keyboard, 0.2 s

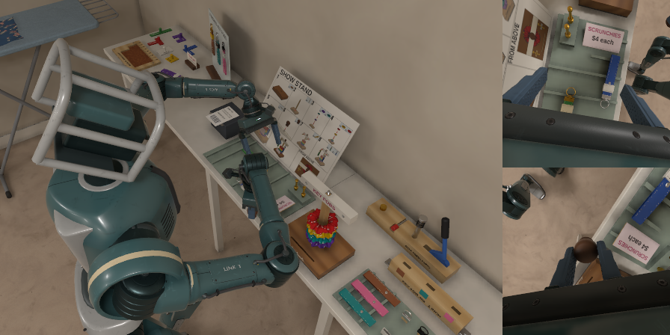R -1 1028 795, -3 100 2, 19 -2 98, 32. L 37 988 1033, 28 86 -42, -83 0 -55, 110. Base. Camera 1932, 0 72 69, 100 1 0

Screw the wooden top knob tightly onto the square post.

R> x32 B -1 -6 -0.4
